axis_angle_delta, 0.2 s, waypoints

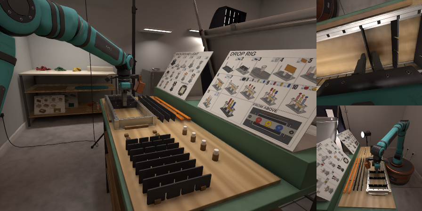R 638 502 47, 0 0 -100, 17 98 0, 20. Camera 314 -360 299, 52 81 -27, 85 -53 5

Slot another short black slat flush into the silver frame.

position: 0.0 -0.3 2.1; rotation: -0.35 -0.93 0.06 0.1
